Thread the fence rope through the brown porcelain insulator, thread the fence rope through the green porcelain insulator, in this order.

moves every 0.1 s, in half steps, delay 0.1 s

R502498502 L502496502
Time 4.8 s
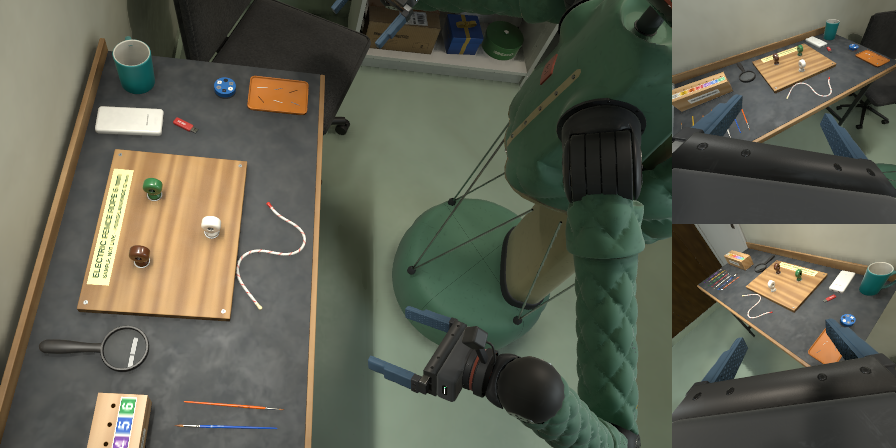C561 R540712474440551438428500570110e585779589 L551720319421542545558526577110e678790292

R502494502 L502494502
R502488502e500494498 L502488502e498490498
R502480502e500486498 L502480502e500482500
R504472502e502476498 L502470502e500472500
R504466502e502470498 L504464502e500466500
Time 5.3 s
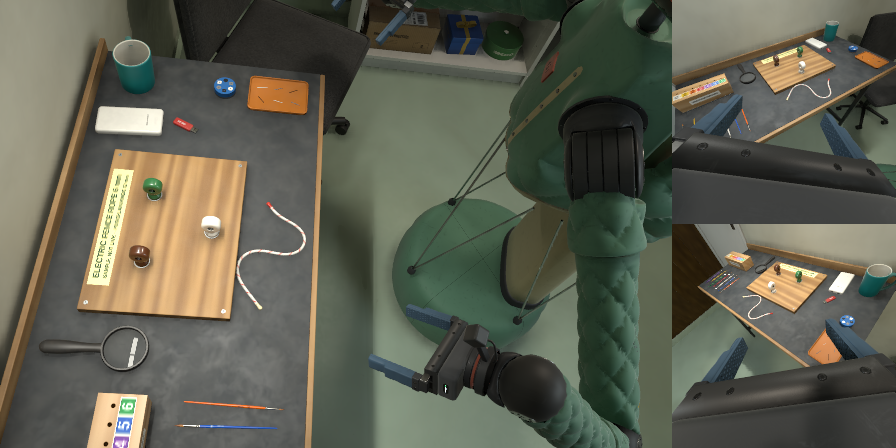C561 R540710474440551438428500570110e585777589 L551717319421542545558526577110e677788292

R502458502e500462498 L504456502e498458498
R502450502e496456496 L502450502e495454494
R502442502e491450495 L502442502e491448491
R502446502e494452497 L502446502e493450495
R504454502e500458498 L502454502e498454498
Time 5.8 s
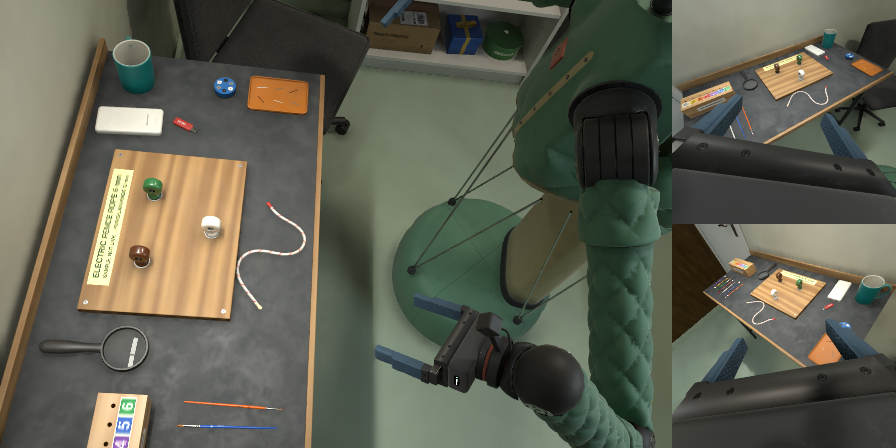C561 R540697474440551438428500570110e584766589 L551705319421542545558526577110e677777292

R504452502e500458498 L502452502e498454498
R504450502e500456498 L504450502e498452498
R502452502e500458498 L504452502e498454498
R502452502e500458498 L502452502e498454498
R502456502e502460498 L502456502e500456498
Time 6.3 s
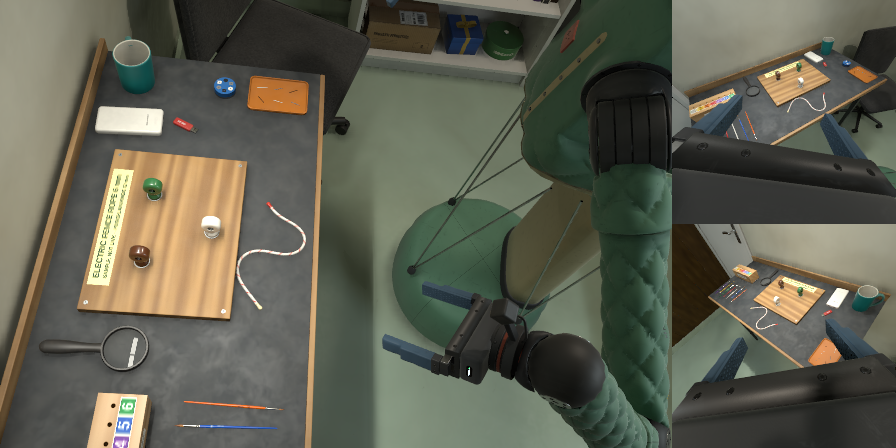C561 R540685474440551438428500570110e584753589 L551693319421542545558526577110e677765292

R502454502e500460498 L502454502e498454498
R504452502e498458496 L504450502e498452496
R504454502e500460498 L504452502e498454496
R502456502e500460498 L502456502e498456498
R502458504e502462498 L502456502e498458500
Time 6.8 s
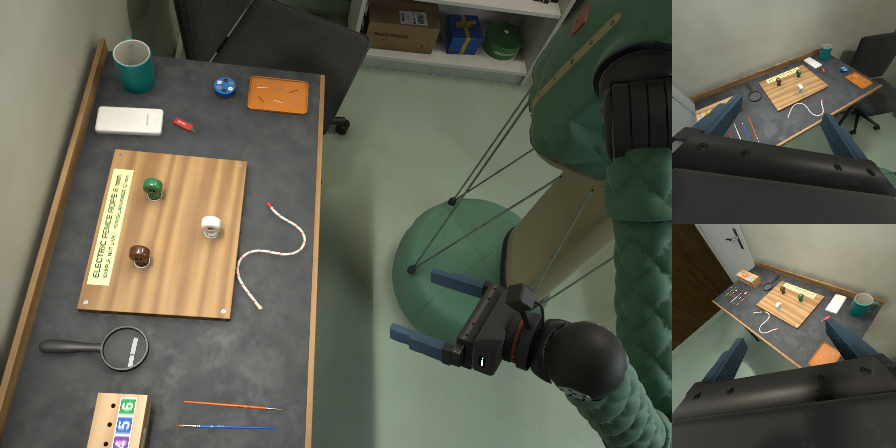C561 R540673474440551438428500570110e584740589 L551681319421542545558526577110e677752291

R502454504e500460498 L502454502e498456498
R504454502e500460498 L504454502e498456498
R504454502e498458496 L504454502e498454498
R504454502e498458496 L504452502e496454496
R502456502e500460498 L502454502e498456496
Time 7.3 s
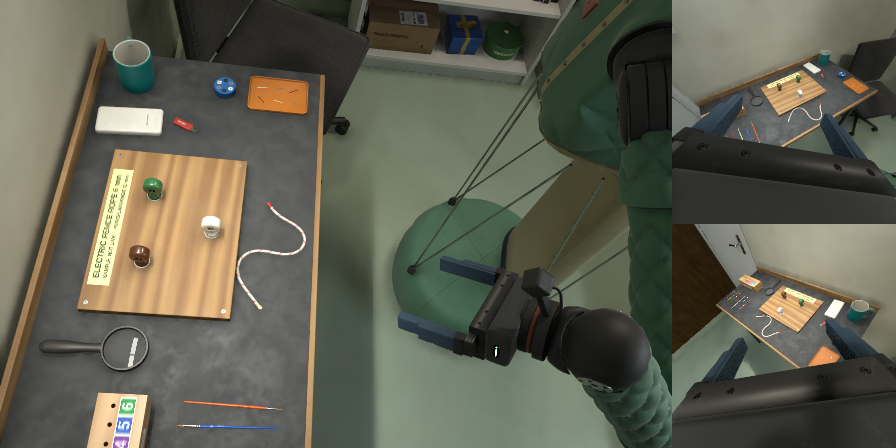C561 R540662474440551438428500570110e584729589 L551669319421542545558526577110e677741292

R502458502e500462498 L502456502e498456498
R502456502e500462496 L502456502e498456498
R504454502e500460496 L504454502e498456498
R504454502e500458498 L504454502e498456498
R504454502e500458498 L502454502e498454498
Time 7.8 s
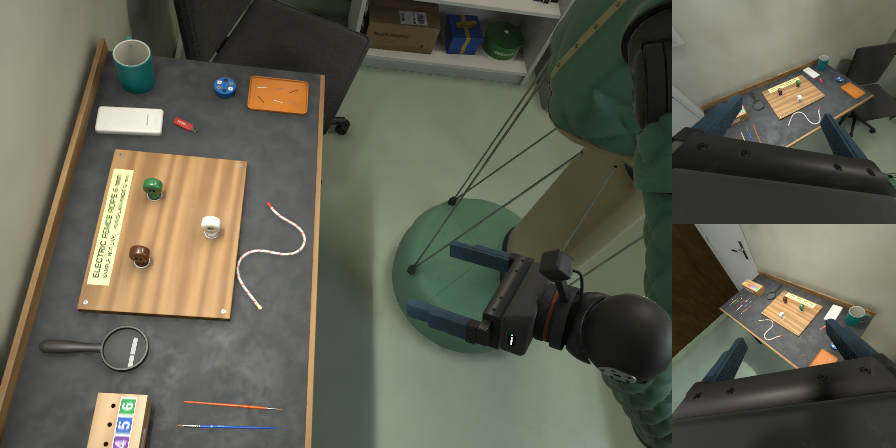C561 R540651474440551438428500570110e584717589 L551658319421542545558526577110e677730292

R502454504e500460496 L502452504e498454498
R502452504e500458496 L504450504e496452496
R502456502e500460498 L504454502e498454498
R504462502e504464498 L502462502e500460502
R504470502e508472499 L502470502e502466504
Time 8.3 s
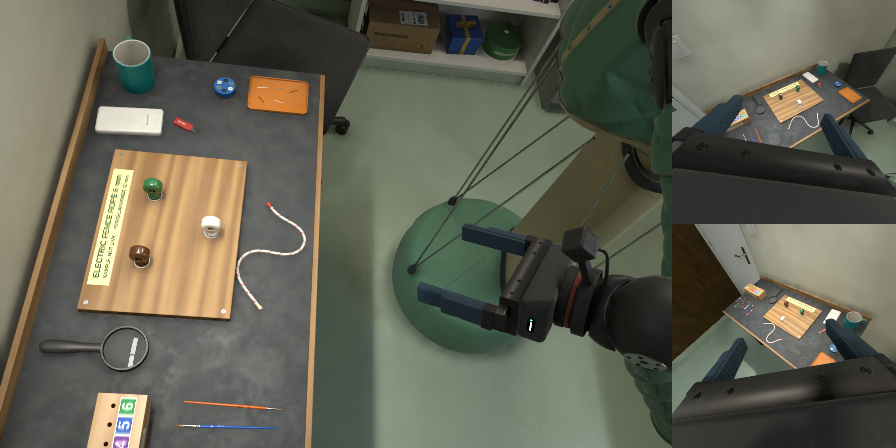C561 R540640474440551438428500570110e584706589 L551647319421542545558526577110e677718292

R504480502e504482498 L504478502e502476502
R502488502 L504486502
hold
hold
hold
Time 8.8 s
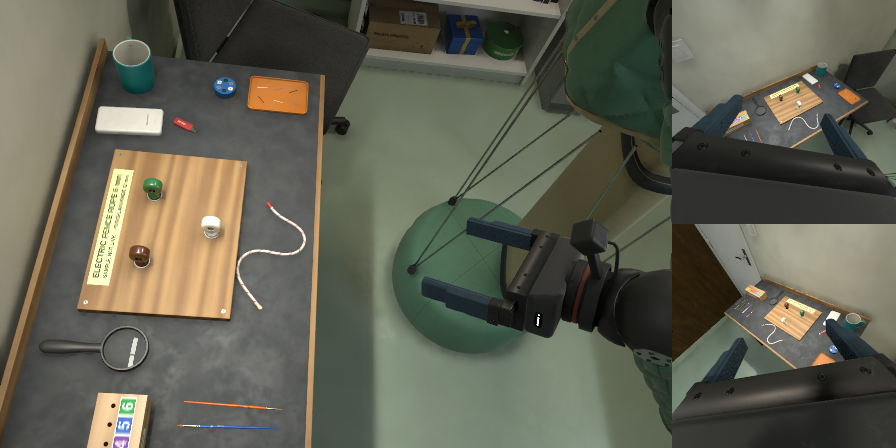C561 R540637474440551438428500570110e585704589 L551645319421542545558526577110e678716293

R504496504
hold
L502502504500498500500
L498512502498496500494
L492534501496490498500
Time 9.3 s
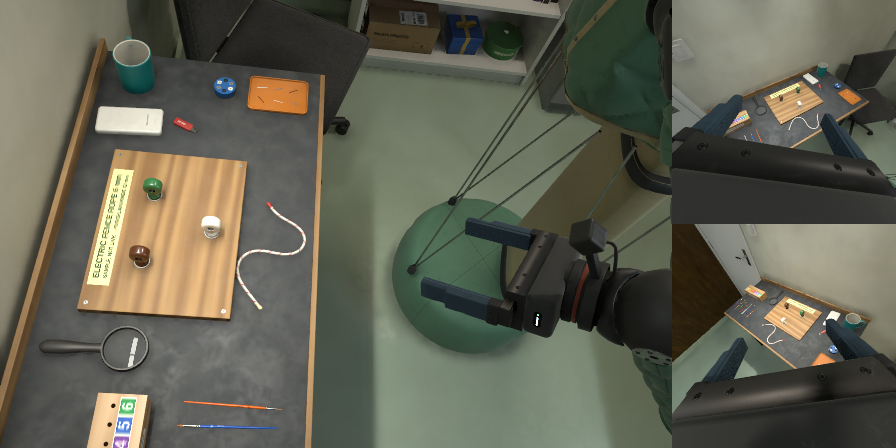C561 R540637474440551438428500570110e585704589 L551646319421543544557526578110e678716293

L486556499495482494488
L482580502495476490500
L476602504493474489494
L475614513492476485500
L474620521494476483494e523502512
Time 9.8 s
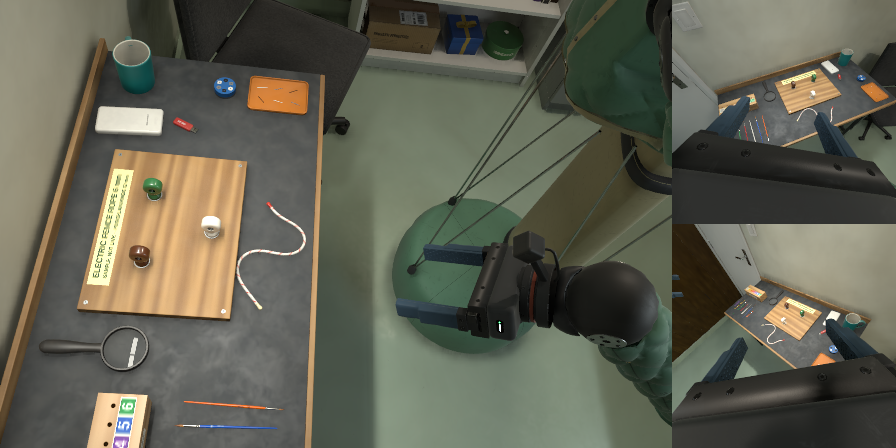C561 R540637474440551438428500570110e585704589 L545667319418550527545527585091e685719297

L475618529496480480500e513500505
L476618537496482480494e498500500
L474612545494486481500e483500494
L475610551496488478494
L476610559496490478500e449538517
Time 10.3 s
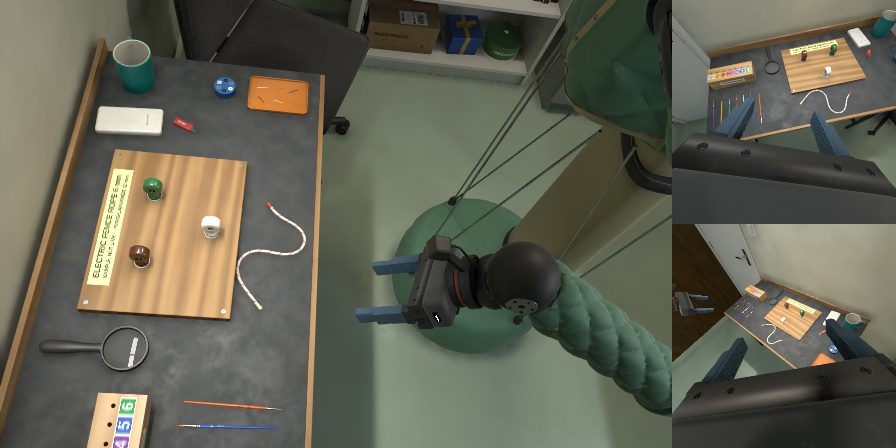C561 R540637474440551438428500570110e585704589 L537699328425565512535524591073e689721300

L476604565496492478495e431580553
L475598571496494478500e421596574
L474594575496496478494e421600593
L474592581496500478500e417616629
L473588587496502480494e412624666
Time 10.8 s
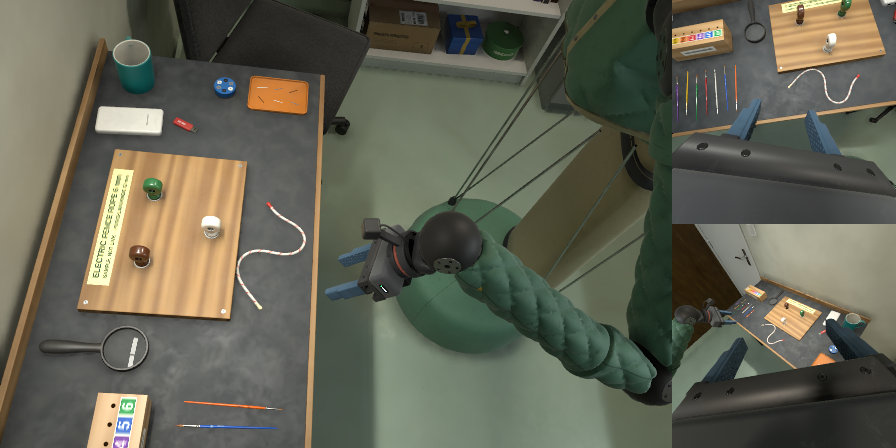C561 R540637474440551438428500570110e585704589 L529729348440580504534520592062e670746323

L471580591496502480500e414610682
L472576595496502480495e424574642
L472570599496504480500
L470568600494506483494
L470560600494508484500e439512534
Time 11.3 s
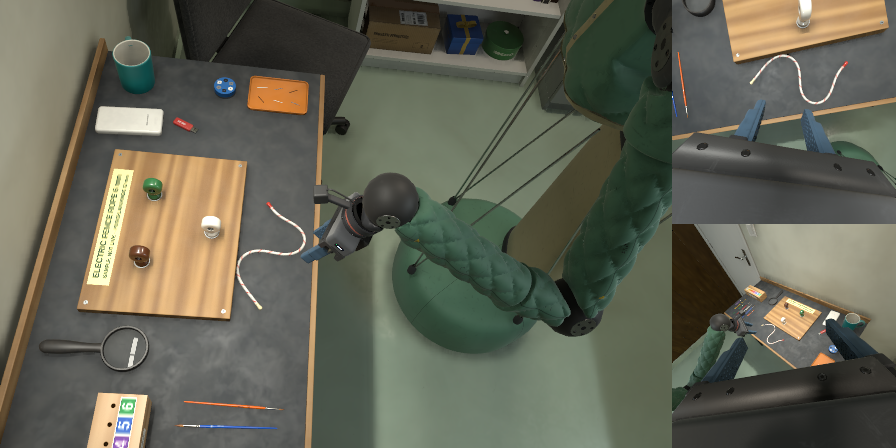C561 R540637474440551438428500570110e584704589 L522748371454589503540518590045e656763351

L470554604494508484496e437510535
L474546597495508486500e442516562
L478534583495508490500e454526599
L486522564495508492500e466524602
L492512541e477514573
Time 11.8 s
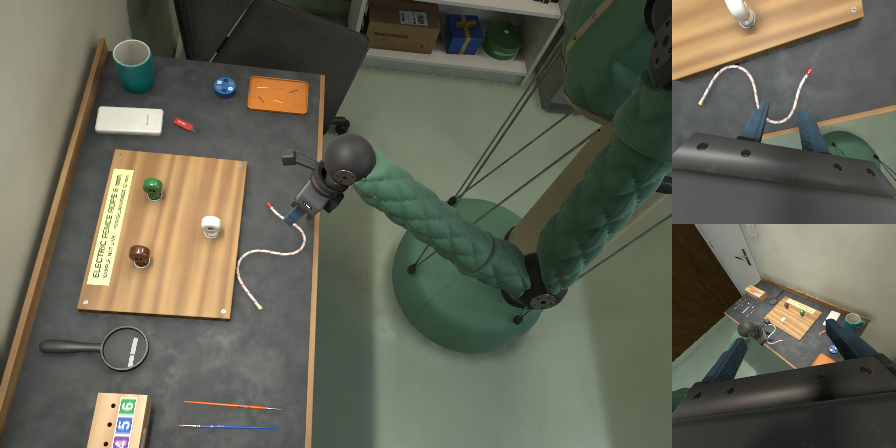C561 R539637474440551438428500570110e584704589 L515762396465594501549518585041e643768372

L498504520498502498500e484506542
L501500506
hold
L502498498
hold
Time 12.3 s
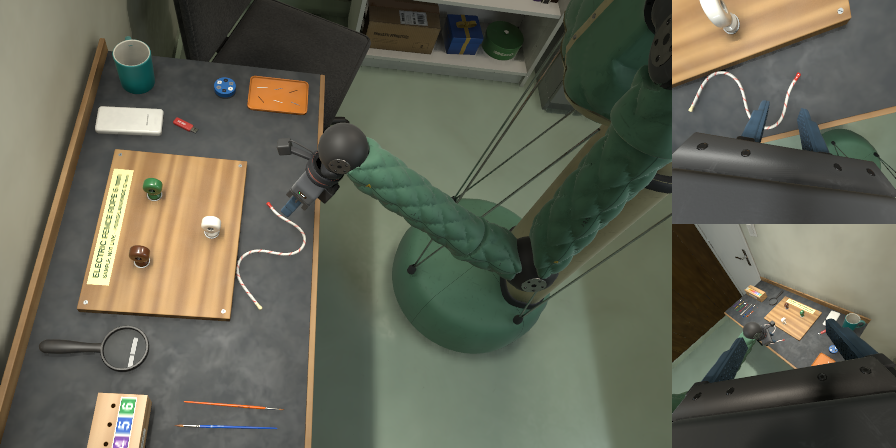C561 R540637474440551438428500570110e584703589 L514762399466594500550518585041e642769377

hold
hold
L504494500
hold
hold
L502498500500500498496
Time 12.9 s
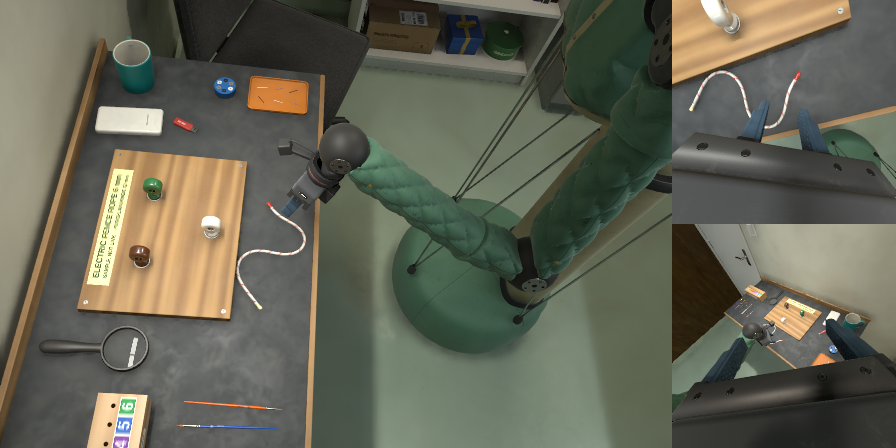C561 R540637474440551438428500570110e584703589 L514762399466594500550518585041e643769377

L500504500502500496500e486500518
L498512500501500492491e481502530
L498526500500498484500
L496538500500496478493
L496542498502496476500
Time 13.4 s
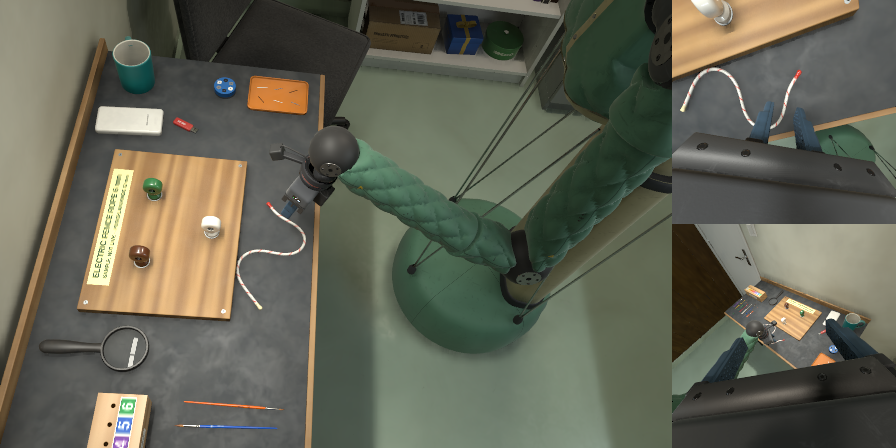C561 R540637474440551438428500570110e584703589 L514767399475597500550513585022e640770381

L498540498502498478500
L500532498501500486500
L500526500499500494497e490498497
L502520500
L502514500
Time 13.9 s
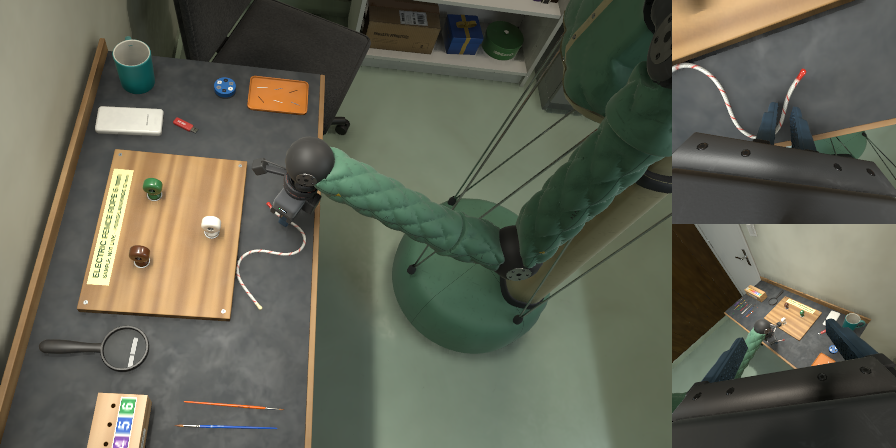C561 R540637474440551438428500570110e584703589 L513777399488599500551506586019e635769383

L502506500
hold
hold
L502498500500500500481
hold
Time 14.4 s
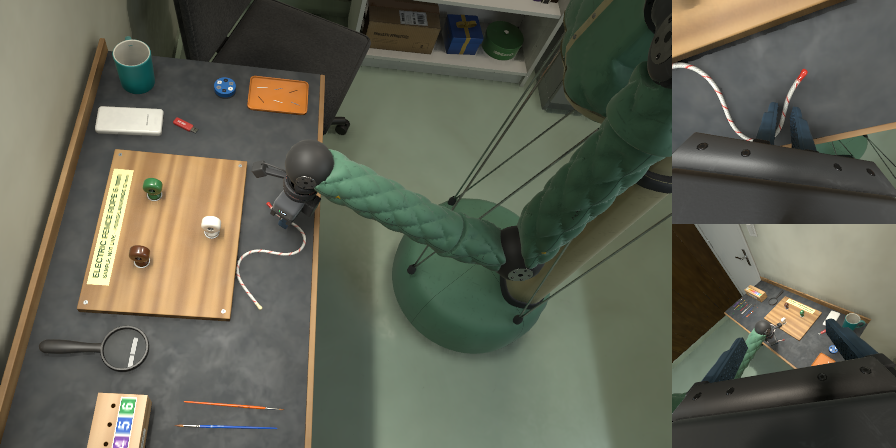C561 R540637474440551438428500570110e584703589 L513778399488599500551506586019e636769383

hold
hold
hold
hold
L500488500498502504500
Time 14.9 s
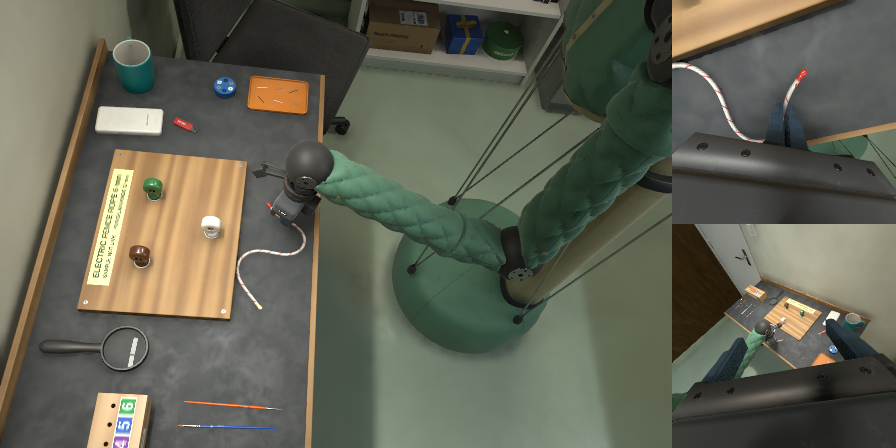C561 R540637474440551438428500570110e584703589 L513778399488599500551506586005e636769383

L496476496499504506500
L491454493497508512500
L483436488496514517500e479492470
L469420477494520525500e473488451
L454416464495526529500e464484441
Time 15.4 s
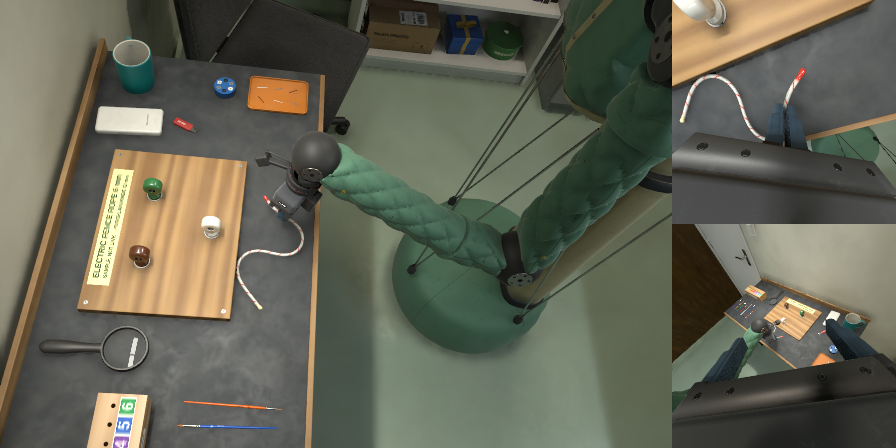C561 R540637474440551438428500570110e584703589 L509768397478597499556514581005e635769379

L441430450492530521500e447476435
L431450439489532509500e428466429
L425470431488532503500e424460425
L423486432488530501500e433462433
L420494430488528503500e435460438
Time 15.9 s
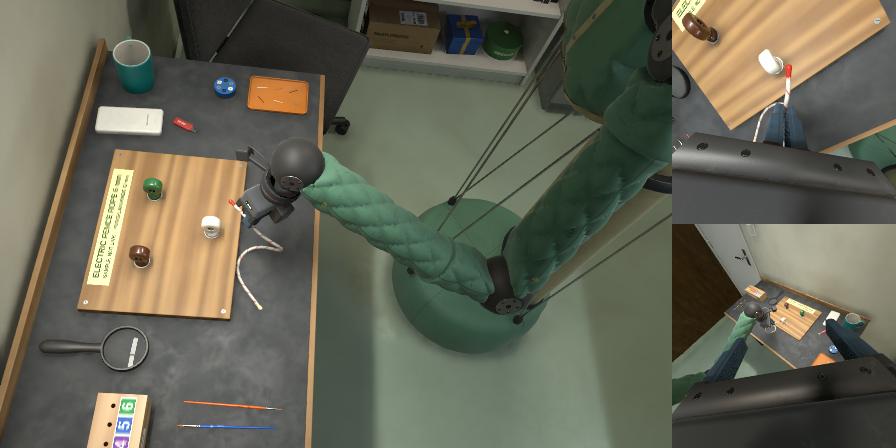C561 R539637474440551438428500570110e584703589 L490755380466594499576528559005e619760357

L422496430488528503500e440458444
L424496429490528503500e440456448
L422494428490528503500e439454450
L422496430490528503500e439452454
L423498432488528503500
